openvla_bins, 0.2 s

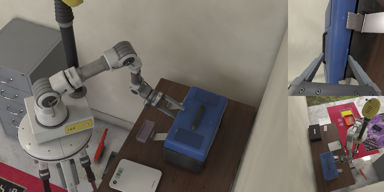R 174 83 1978, 85 53 4, -35 51 79, 80. Camera 1693, 1 -67 -74

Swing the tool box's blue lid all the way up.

129 128 128 128 128 128 255
